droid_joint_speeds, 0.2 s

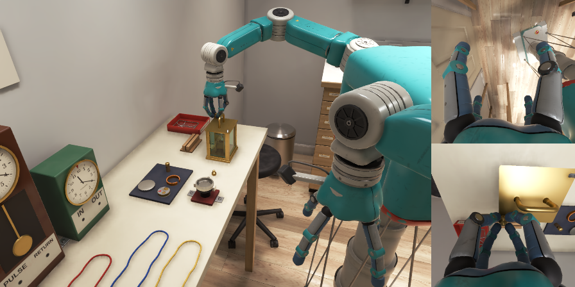R joints 92 70 -93 94 -77 76 -168, 493 -338 139, 1 0 -100, 89 46 1, 15, tips 0 -15 123, 14 0 123, 0 14 123, -14 0 123. L joints 82 98 -61 135 -67 91 -9, 299 340 234, 0 0 -100, 40 -91 0, 126, tips 0 73 123, 73 0 123, 0 -73 123, -73 0 123. Torso joints 505. Base. Camera 473 663 604, 2 -86 -51, -100 -1 -3

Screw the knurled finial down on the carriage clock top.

[0.00, 0.00, 0.00, 0.00, 0.00, 0.00, 0.03, 0.92, 0.000, 0.020, 0.000, -0.018, 0.000, -0.001, 0.000, -0.017, -0.001, 0.024, 0.000, -0.001, 0.00, 0.00, 0.00, 0.00, 0.00, 0.00, 0.00, 0.00, 0.000, 0.000, 0.000, 0.000, 0.000, 0.000, 0.000, 0.000, 0.000, 0.000, 0.000, 0.000, 0.000, 0.000, 0.000, 0.00]
